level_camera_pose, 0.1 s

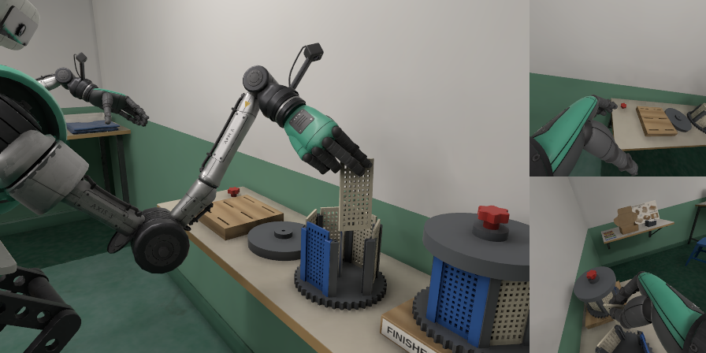R 155 156 608, 73 68 6, 7 1 -100, 0, tips 15 37 124, 23 50 126, 6 54 124, -10 43 56, -22 41 51. L -413 151 1148, 52 64 -56, -71 -2 -70, 96, tips 15 12 123, 21 -106 124, 4 -106 125, -13 -107 122, -28 -104 102. Base. Camera 413, 0 28 96, 100 1 0
R539539402573568506507501400000t500500500i500500500m500500500r500500500l500500500 L397538537552564444429498430096t500500500i500500500m500500500r500500500l500500500 B500500500

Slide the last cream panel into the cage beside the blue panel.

R538540402573568503499507400000t503511496i500499499m500497498r500499500
